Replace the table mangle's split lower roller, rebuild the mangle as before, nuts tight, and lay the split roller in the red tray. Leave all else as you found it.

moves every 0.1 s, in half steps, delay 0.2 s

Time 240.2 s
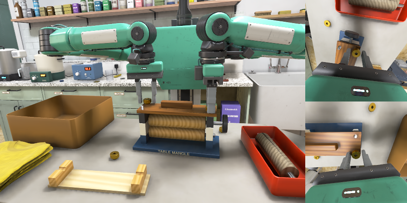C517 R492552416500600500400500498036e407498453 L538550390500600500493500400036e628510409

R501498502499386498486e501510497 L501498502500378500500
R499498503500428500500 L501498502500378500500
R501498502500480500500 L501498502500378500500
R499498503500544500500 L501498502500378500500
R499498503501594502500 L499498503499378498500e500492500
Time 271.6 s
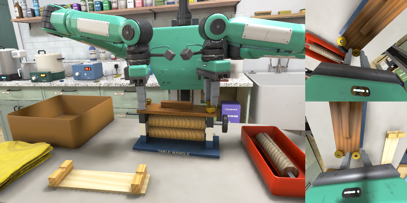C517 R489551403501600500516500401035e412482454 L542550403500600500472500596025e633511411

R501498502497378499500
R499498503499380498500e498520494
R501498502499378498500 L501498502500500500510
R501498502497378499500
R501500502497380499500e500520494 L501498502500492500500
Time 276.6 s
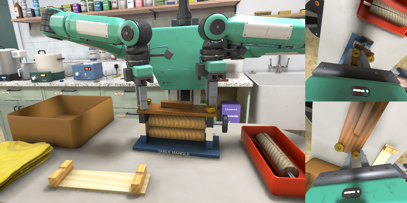C517 R489552403501600500526500403025e412482454 L542550403500600499491499400025e634505412

L501500502500622500500
R503498501502504499500 L501500502500620500500
L501500502500614500500e497504499
L501498502500574500500
hold
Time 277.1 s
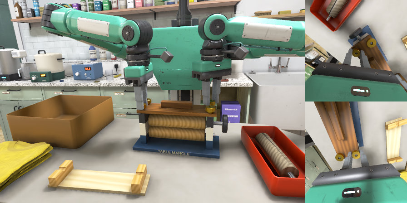C517 R489552403500600500471500404025e414479455 L542550403500600499407500464025e633508411

hold
hold
L501498502500550500500
L501500502500598500500
L501500502500620500500
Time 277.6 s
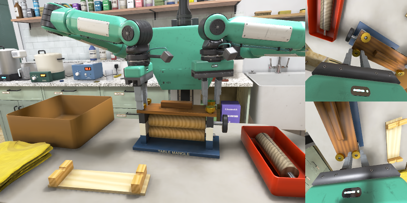C517 R489552403500600500471500404025e414479455 L542550403500600499400500499025e633508411

L501500502500620500500
L501500502500620500500
L501500502500614500500e497506499
L501500502500572500500
hold
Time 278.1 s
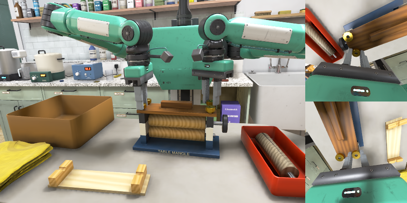C517 R489552403500600500471500404025e414479455 L542550403500600499443500582025e633511411

L501498502500504500500
hold
L501498502500500500511
hold
hold
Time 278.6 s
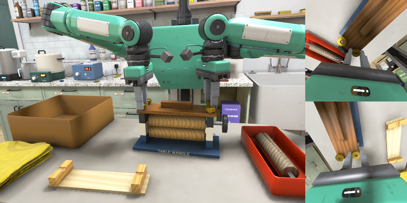C517 R489552403500600500471500404025e414478454 L542550403500600499472500596025e633511411

L503500501
R503498501500498500511 L503500501500492500500
L501498502500450500500
R503498503500490500500 L501498502500406500500
R501498504499450498500 L501498504500384500500e503492501
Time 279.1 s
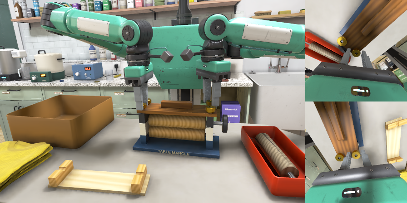C517 R489552403500600500471500404036e414478454 L542550403500600500466500594036e633511411

R499498503499406498500 L501498504500380500500
R499498503499384498500 L501498502500380500500
R499498503499380498500 L500498500500380500500
R499500503499380498500e498522494 L501498502500378500500
R501498502499378498500 L501498502500378500500e503488501
